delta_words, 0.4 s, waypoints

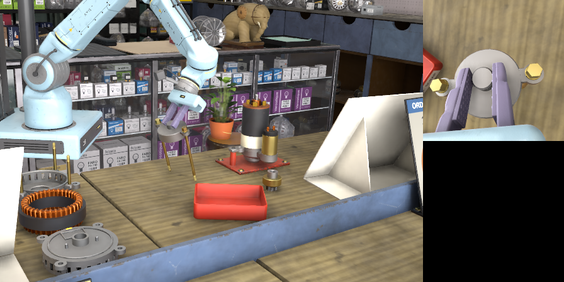R -105 360 1351, -44 77 -46, -74 -2 68, 23. Base. Camera 527, 1 29 96, 100 -3 0

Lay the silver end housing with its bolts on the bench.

R left 43 down 31 near 44 tipaway 20 tipright 18 close 23 B500500500
